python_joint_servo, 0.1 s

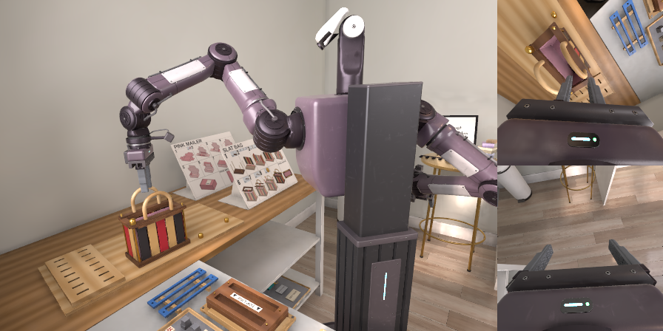R joints -49 31 12 126 25 -60 51, 323 -478 -6, 40 -55 -73, -81 -59 0, 110. L joints 138 18 79 111 63 38 -148, 134 605 256, 0 0 -100, -100 8 0, 30. Torso joints 663. Base. Camera -743 419 542, 95 -14 -27, -16 -98 -6
right.servo_j([-0.853, 0.546, 0.207, 2.202, 0.433, -1.054, 0.886])
right.gripper.move(0.110)
left.servo_j([2.406, 0.323, 1.382, 1.941, 1.101, 0.664, -2.584])
left.gripper.move(0.030)
torso.move(0.663)
base.move(0.000, 0.000, 0.000)

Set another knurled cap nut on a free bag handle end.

right.servo_j([-0.855, 0.545, 0.207, 2.202, 0.432, -1.052, 0.887])
left.servo_j([2.418, 0.211, 1.434, 2.038, 1.050, 0.674, -2.314])
